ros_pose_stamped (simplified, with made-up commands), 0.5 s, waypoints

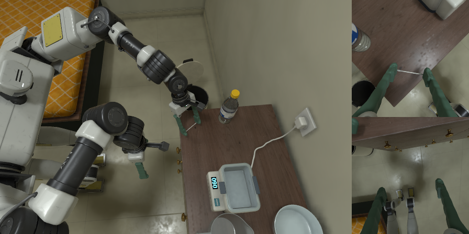R 579 -176 912, 0 0 -100, 0 -100 0, 124. L 776 -39 874, 23 -30 -93, -79 -62 0, 67. Camera 700 -402 1671, 2 46 -89, 100 -8 -2
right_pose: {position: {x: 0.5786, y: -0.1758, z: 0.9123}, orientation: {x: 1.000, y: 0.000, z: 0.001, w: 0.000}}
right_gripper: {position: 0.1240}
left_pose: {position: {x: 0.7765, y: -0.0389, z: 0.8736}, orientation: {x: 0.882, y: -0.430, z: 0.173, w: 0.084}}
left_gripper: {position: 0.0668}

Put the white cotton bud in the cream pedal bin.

right_pose: {position: {x: 0.5787, y: -0.1755, z: 0.9123}, orientation: {x: 1.000, y: 0.000, z: 0.001, w: 0.001}}
left_pose: {position: {x: 0.8127, y: 0.1136, z: 0.8730}, orientation: {x: 0.913, y: -0.364, z: 0.166, w: 0.084}}
left_gripper: {position: 0.0625}
